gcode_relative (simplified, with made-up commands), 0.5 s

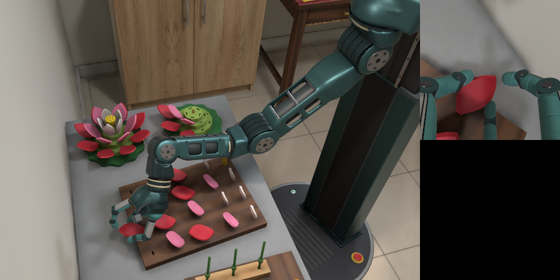R 734 -93 65, 61 -17 -78, -2 -98 20, 49, tips 0 -35 152, 25 14 150, -31 18 152. Base. Camera 913 504 1057, -40 -55 -74, -83 56 3

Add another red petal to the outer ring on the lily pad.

G91 G1 X-3.9 Y-3.0 Z38.3 A-0.1 B0.2 C-0.7 S32.7
M100 (thumb) 0.0 0.6 0.9
